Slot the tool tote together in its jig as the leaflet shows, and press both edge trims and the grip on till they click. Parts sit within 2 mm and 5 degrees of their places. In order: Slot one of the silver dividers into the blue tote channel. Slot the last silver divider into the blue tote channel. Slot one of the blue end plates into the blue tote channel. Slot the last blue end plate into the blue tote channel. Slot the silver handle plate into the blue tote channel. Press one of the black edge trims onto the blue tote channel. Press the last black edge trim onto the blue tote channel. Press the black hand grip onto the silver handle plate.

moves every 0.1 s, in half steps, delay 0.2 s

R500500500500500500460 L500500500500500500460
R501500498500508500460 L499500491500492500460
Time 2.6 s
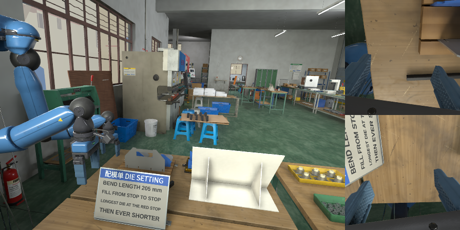C513 R431590402503600501497501400094e354558391 L410628526504600502594497465094e338583488

R499498496499520497460 L499500477503482499460
R501496492499538496500 L500504454501464498460
R504494489502556494460 L502506429496446499460
R506490487505568491466 L505508415490436499469
R506486487507572492500 L507510408484432499500
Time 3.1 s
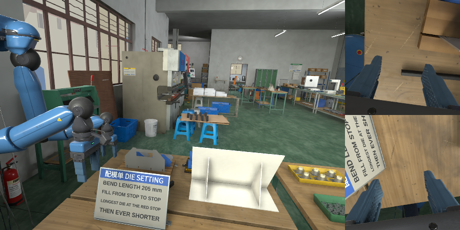C513 R431590401505600500475502403059e354559391 L410628518504600503599496486056e335584487

R508484488509572492500 L506510405480430502500
R509484490511572491500 L503510406477432505500
R508482490513572492500 L500508405474432508500
R508480488515572494500 L496506404475434513500
R508480488518572495500 L493504405475436517500
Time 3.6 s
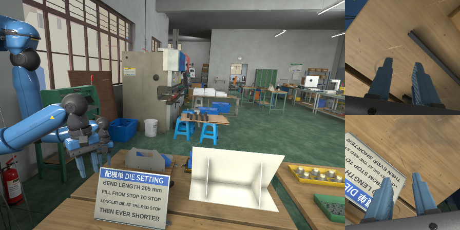C513 R433586398514599502420513441032e352560389 L411631493504599489587502549032e331584484

R508480488519572494500 L489502406474436521500
R508478488521570494500 L484498408475436525500
R508478490522570497500 L481496412475438530500
R506476489522570497500 L476496412478440535500
R506476489524570497500 L471494415481442540500
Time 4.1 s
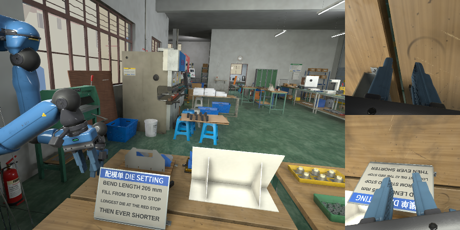C513 R435581395522597507402522501032e352561386 L409632470499596471546527585032e330584484

R506476487526570498500 L468492418482444542500
R506474487528568499500 L467490422486444544500
R506474487527568500500 L462488424489446547500
R506474489529568501500 L459486427491450552500
R506472489532568500500 L457484431493452554500
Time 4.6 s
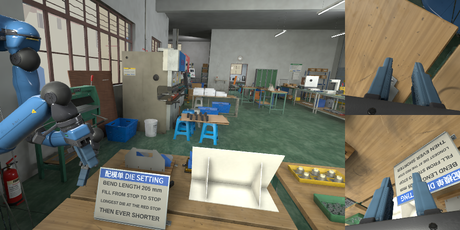C513 R437574391531594512431513571032e352561383 L400630444485586451476545586032e329584484

R504472487531566502500 L456482435496454556500
R504472487533566502500 L452482440500458557500
R504472489535566503500 L453480445503460556500
R502472488537564504500 L460482455503468547500
R500470487537564504500 L472488470503478535500
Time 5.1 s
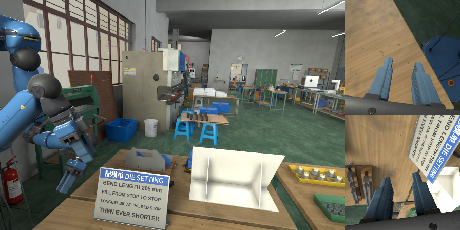C513 R439567388539591517481490598032e352561380 L389626428470574440428524565032e329584484

R500470487536564506500 L485492482501488521500
R502470488538562506500
R502470488541562505500
R500470487542560507500
R497470489544560508500
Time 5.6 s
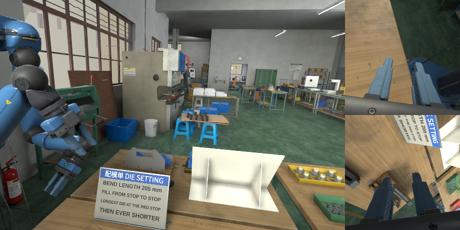C513 R439558384548585522545454577032e352561377 L382623421461566436414499551032e329584484

R496470488544560508500
R496470486544558508500
R496468488546556509500
R496468488547556511500
R496470488547556511500
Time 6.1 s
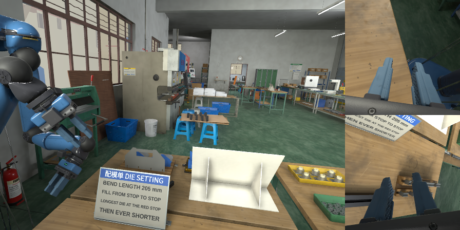C513 R439550381556578527577439517032e351561374 L382623421461566435414500551032e329584484

R494470487549556512500
R491470489549554510500
R491468489551552510500
R491470489553552513500
R491470489553550513500
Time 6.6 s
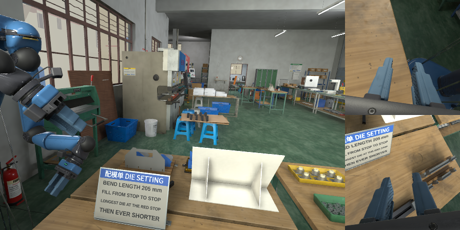C513 R437542378563572530576452456032e351561370 L382623421461566435414500551032e329584484

R490470491551548512500
R492476491542538512500
R494482494531528508500
R497490497518516504500
R498496499
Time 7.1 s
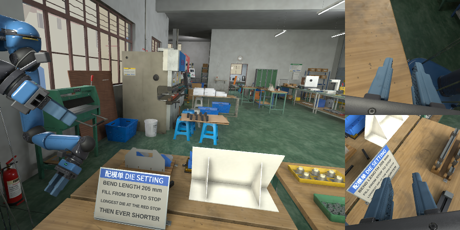C513 R435534374569565532546495411032e350561367 L382623421461566435414500551032e329584484

R500498500502500501500
hold
hold
hold
B499502499
B498505499
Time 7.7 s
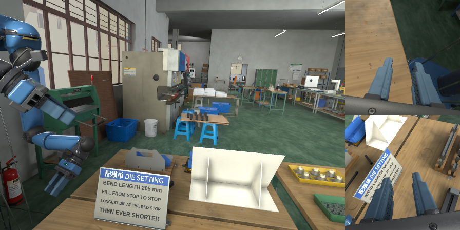C513 R434533374570564533542500409032e350561367 L382623421461566435414500551032e329584484

B497507498
R498498506 B496509497
B494511497
B493514496
B493516495
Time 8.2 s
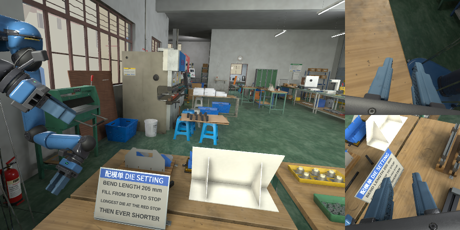C513 R434533377570564532542500409032e349561369 L382623424461566436414500552032e329584487

B492518495
B491519495
B490521494
B489524493
B487526492
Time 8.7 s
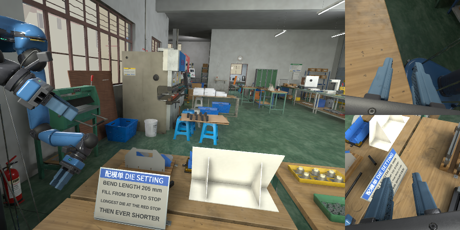C513 R431533385571564531540500408032e347561378 L380623432460566437415500553032e329584496

B487528491
B486530491
B485531491
B485533491
B484535490
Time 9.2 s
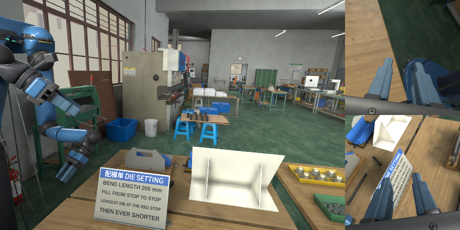C513 R428533397572564529537500407032e344561393 L379623447458566438417500556032e329584511

B483536489
B482538489
B482540488
B481541488
B481542488
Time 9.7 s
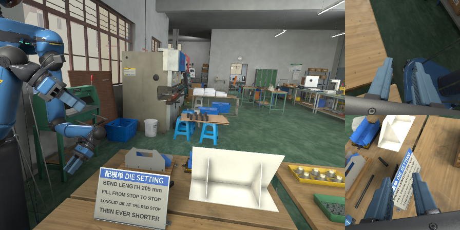C513 R425533414573564526533500406032e340561413 L377623465455566440419500559032e330584531

B480543487
B480544487
B479545487
B479547486
B478548486
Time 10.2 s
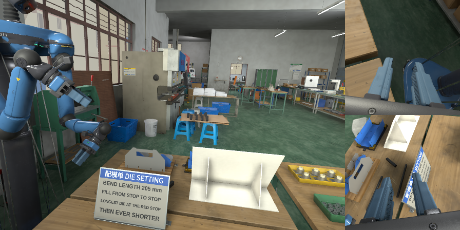C513 R421533433574564522529500404032e337561436 L377623487452566442422500563032e333584555

B478548486
B477548486
B477549485
B477550485
B477551485
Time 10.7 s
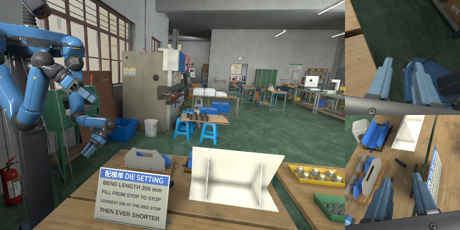C513 R419533456575564518523500403032e335561463 L377623512449566444426500567032e337584581

B477551485
B477550485
B476550485
B476551485
B477551485
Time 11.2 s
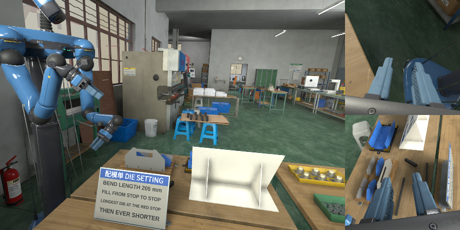C513 R417533479576564514517500402032e334561491 L379623537446566448430500571032e343584609

B477551485
B477550486
B477550486
B477549486
B477548485
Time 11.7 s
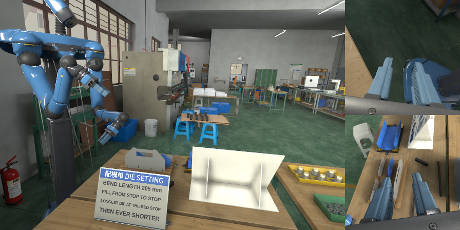C513 R417533503577564509512500401032e335561519 L382623563443566451434500575032e351584637

B478548486
B479547486
B479546486
B479545487
B479545487
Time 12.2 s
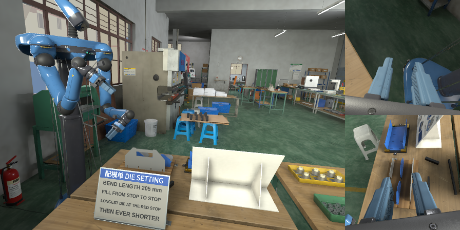C513 R418533525577563505506500400032e337561546 L387623587441566454439500579032e359584663

B480543487
B481542488
B482540488
B482539488
B482537489
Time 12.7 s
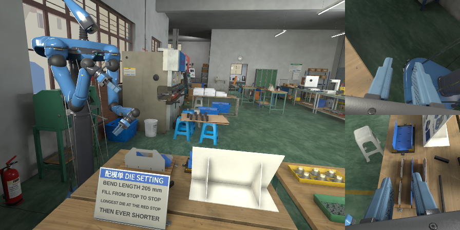C513 R421533544577564502502500400032e340561571 L392623607439566457442500582032e369584686

B483536490
B484535490
B485533490
B486531491
B486529492
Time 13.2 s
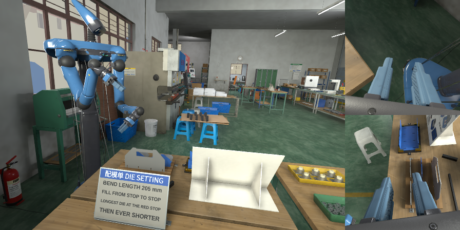C513 R423533562577564498497500400032e344561591 L397623627437566459446500584032e377584705

B487527492
B488525492
B489523493
B490521494
B491519494
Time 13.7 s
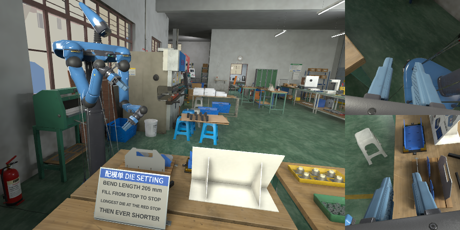C513 R426533575577564496494500400032e348561607 L402623640435566461449500586032e384584720

B492518495
B493515496
B494513496
B495511497
B496509498
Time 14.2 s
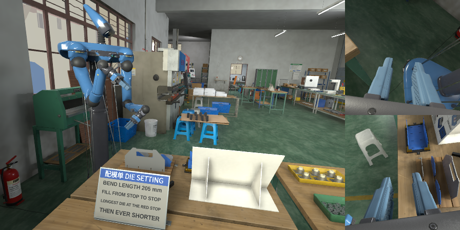C513 R428533582577564494492500400032e350561617 L405623648435566463450500587032e389584729

B497506498
B498503498
hold
B501503498
B505508494
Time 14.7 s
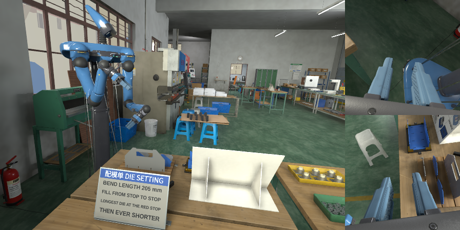C513 R428533586577564493491500400032e351561621 L406623652434566463451500587032e391584733

B509513489
B513518484
B517525479
B521530474
B524534469
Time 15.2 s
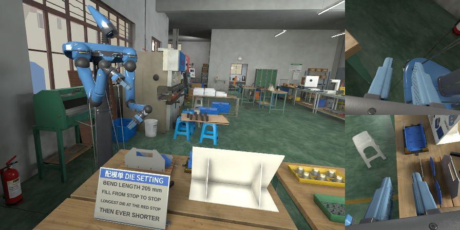C513 R429532583577563491488500401032e354561621 L410623650433566465454500589032e398584732

B527538465
B530542462
B532545460
B534548457
B536550454
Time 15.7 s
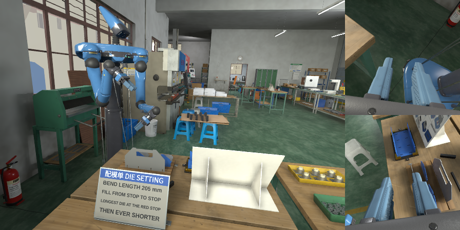C513 R438533573575563480475500403032e367561621 L428623642429566475467500594032e424584725

B538552453
B538553453
B538553452
B538553452
B538552453
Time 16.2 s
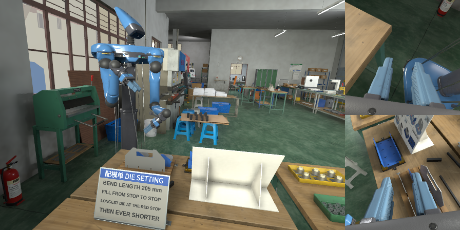C513 R447533558570564468458500409032e385561618 L449623628426566488484500599032e459584711

B537550454
B535548457
B532546459
B530542462
B527538465
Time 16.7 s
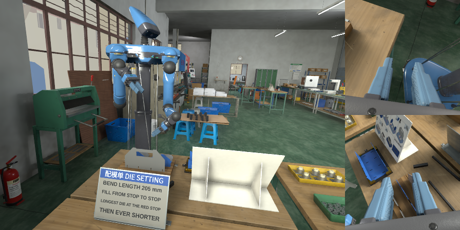C513 R453533542563564456443500418032e402561612 L467623610425566501501500600032e492584690

B524534470
B520530474
B517525478
B513519483
B509513488
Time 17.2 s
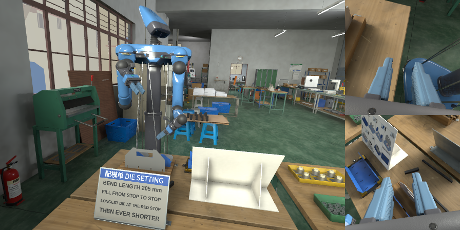C513 R455533531557564449433500426032e414561606 L477623597425566510513500599032e513584672

B505508493
hold
hold
hold
hold
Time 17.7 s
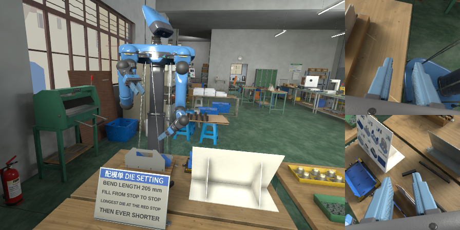C513 R455533528556564447431500428032e417561604 L479623593426566513516500599032e519584666

hold
hold
L504500482
L504500461
L509502435
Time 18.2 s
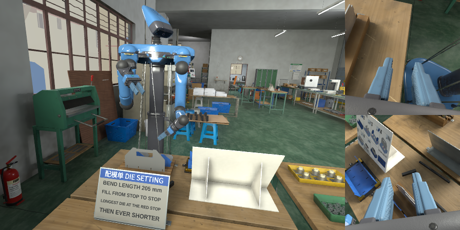C513 R455533528556564447431500428032e417561604 L479623593426566513516500599032e519584666

L512506413
L513506401
L515508397
L516512400
L514518412
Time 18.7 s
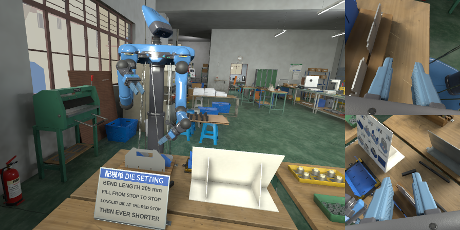C513 R455533528556564447431500428032e417561604 L482625572426566513517499599032e520582646

L509524440498500499500
L504526470
L501518490
hold
hold
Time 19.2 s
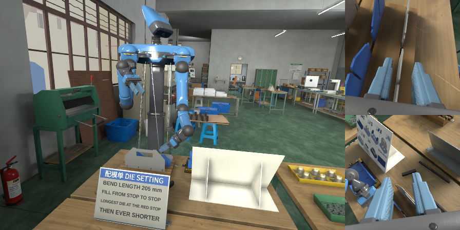C513 R455533528556564447431500428032e417561604 L484631554425565513517500599032e522574625

hold
L497508501
L492520499
L487534502
L484540503
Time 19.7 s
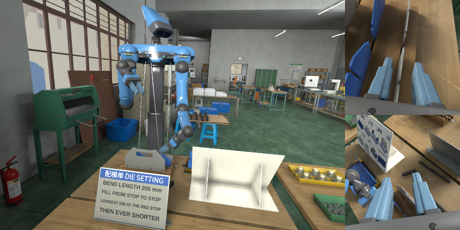C513 R455533528556564447431500428032e417561604 L484632554426566513517500599032e522574624

L486536504
L491524501
L496512501
hold
hold
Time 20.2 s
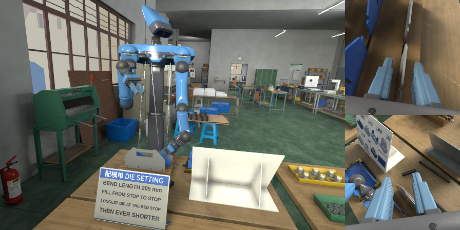C513 R455533528556564447431500428032e417561604 L481641555426566513517500599032e521572621

L500498500501500498468
hold
hold
L501500503
hold
hold
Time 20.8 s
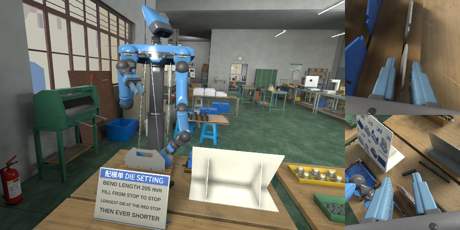C513 R455533528556564447431500428032e417561604 L480641555426566513517500599025e521572621

L500500500
hold
hold
L500484500
L500466500
L507442498499496502500
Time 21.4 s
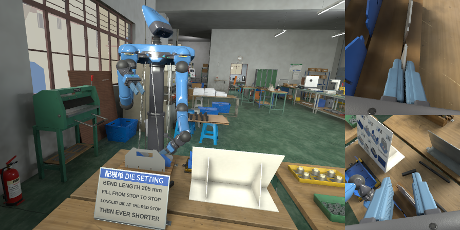C513 R455533528556564447431500428032e417561604 L481641555426566513517500599007e521572621

L518424495499490502500
L539428492500480500500
L557442487500470500500
L566460484500466500500
L569476483500466500500
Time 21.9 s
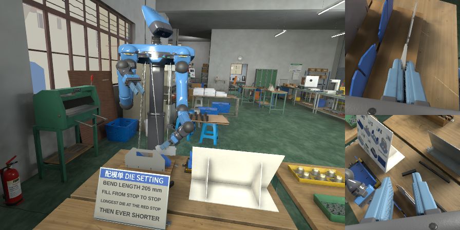C513 R455533528556564447431500428032e417561604 L487624553425566504505500600007e522576629

L571488481500464500500
L571494481500464500500
L569496483500464500500
L571494483501464498500
L571494483501464498500
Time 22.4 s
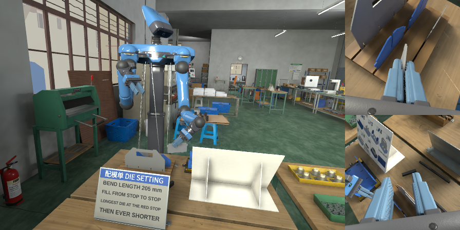C513 R455533528556564447431500428032e417561604 L505619549428566481475500597007e526579637

L571494483500464500500
L573494484498466499500
L573496484501466498500
L573494484500464500500
L573494484500464500500
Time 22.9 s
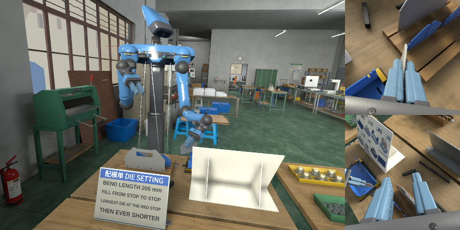C513 R455533528556564447431500428032e417561604 L524618544438567458444500583007e529580642

L574494486500464500500
L575494484498464499500
L575494484499464497500
L575494484501464498500
L574494486500464500500
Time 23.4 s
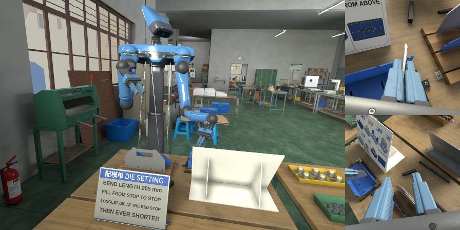C513 R455533528556564447431500428032e417561604 L547617539458566438417500556007e531580644

L576498487500464500500
L573506488500466500500
L567512488498468499500
L549520493498476499500
L528524497500486500500
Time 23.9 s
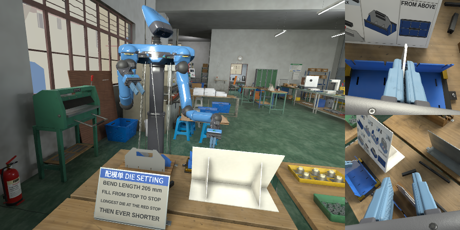C513 R455533528556564447431500428032e417561604 L566616535478567429404500529007e534580643

L513516500501492498500
hold
L498500499500500500500
L500498500
hold
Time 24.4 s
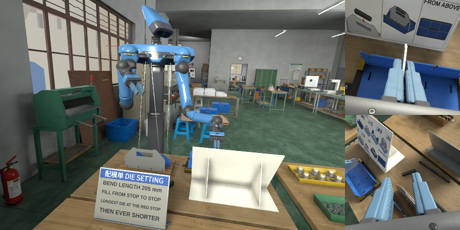C513 R455533528556564447431500428032e417561604 L573621534488566426401501516007e535580643

hold
hold
L498504499
L498508499
L498510499
L499512502
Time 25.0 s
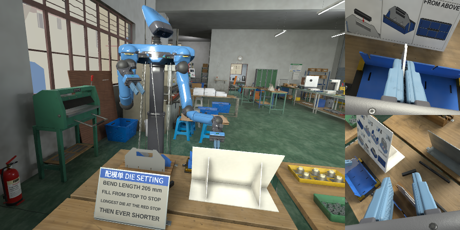C513 R455533528556564447431500428032e417561604 L573621534488566426401500516007e535579643

L499514502
L500518500
L500524500
L499528502
L499532502
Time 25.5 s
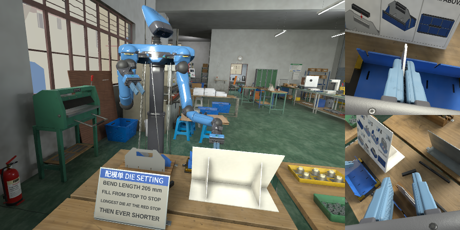C513 R455533528556564447431500428032e417561604 L573625534488566426401500517007e535579643

L500532500
L500528500
L499524502
L499520502
L499520502
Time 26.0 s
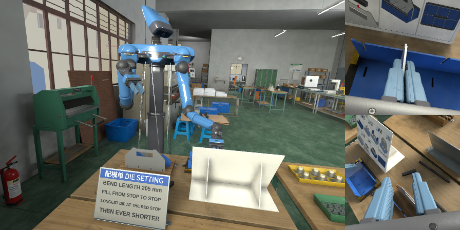C513 R455533528556564447431500428032e417561604 L573634534488566426401500517007e536579641

L500518500
L500514500
L501512503
L501510503
L500506500
